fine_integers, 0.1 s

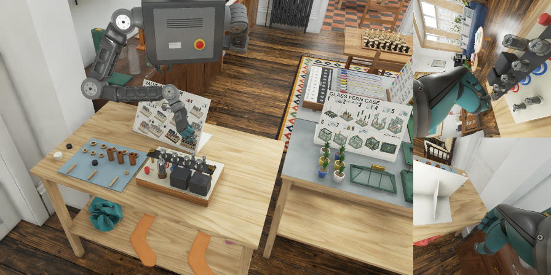R 378 77 1054, 0 -1 -100, -17 99 -1, 34, tips 15 22 125, 24 72 126, 7 71 126, -10 40 66. L -284 -10 1053, -19 -64 -74, 96 -29 0, 6, tips 19 -31 124, 20 -59 126, 6 -45 63, -10 -43 56. Base. Camera -1348 141 1936, 76 -15 -63, -17 -98 3
37804,7652,105409,2706,-31288,125,3404,1471,2246,12453,2386,7163,12575,652,7136,12558,-978,4012,6554,-28354,-974,105334,20804,15427,-7922,583,1942,-3106,12432,1995,-5904,12585,623,-4473,6295,-990,-4271,5575,0,0,0

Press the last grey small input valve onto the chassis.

37799,7631,105406,2704,-31295,117,3405,1428,2194,12454,2378,7183,12574,655,7146,12560,-980,4046,6551,-30060,-6598,106033,20964,13431,-9849,0,2247,-5423,11617,1965,-3693,11633,625,-4477,6290,-988,-4275,5568,2,-2,0
